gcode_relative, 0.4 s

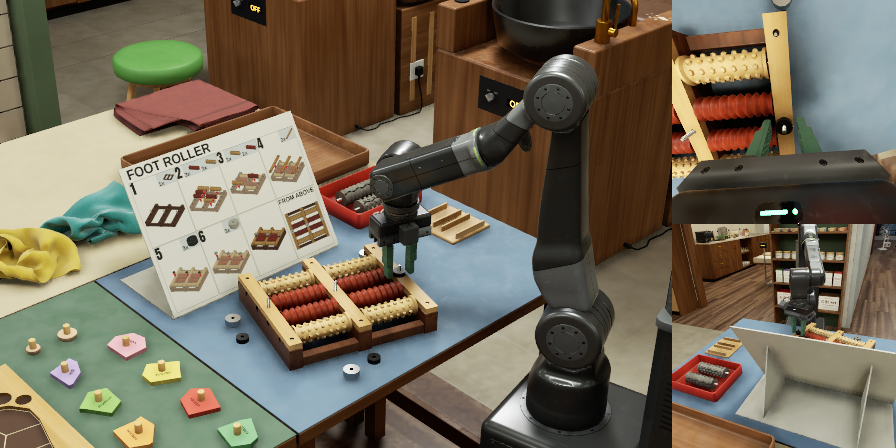R 426 3 69, 0 0 -100, -49 -87 0, 35. Base. Camera -529 1541 1168, 51 -71 -48, -81 -58 -1

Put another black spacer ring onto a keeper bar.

G91 G1 X-0.8 Y0.0 Z17.4
